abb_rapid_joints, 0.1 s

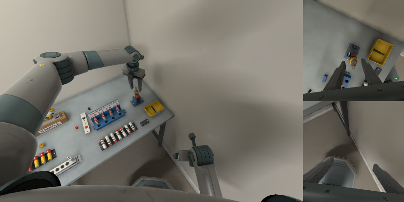R joints -20 3 -14 129 -4 -97 10, 328 -173 37, 21 1 -98, 5 -100 0, 128. L joints 75 23 -95 69 81 -75 -151, 706 161 165, 0 0 -100, -32 -95 0, 50. Torso joints 930. Base. Camera 129 7 826, 59 5 -81, 9 -100 0
T_ROB_R: MoveAbsJ [-20.2,3.2,-14.0,129.4,-4.1,-97.1,10.1], vmax, fine, tool0;
T_ROB_R: g_MoveTo 128.0;
T_ROB_L: MoveAbsJ [75.3,23.3,-95.3,69.4,80.9,-75.0,-150.5], vmax, fine, tool0;
T_ROB_L: g_MoveTo 50.1;
Set_torso [929.8];
Set_base [0.0,0.0,0.0];

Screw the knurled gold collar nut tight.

T_ROB_R: MoveAbsJ [-20.2,3.2,-14.0,129.4,-4.1,-97.0,10.1], vmax, fine, tool0;
T_ROB_L: MoveAbsJ [79.8,25.0,-94.5,73.6,83.6,-79.2,-148.9], vmax, fine, tool0;
Set_base [0.0,-0.1,0.0];
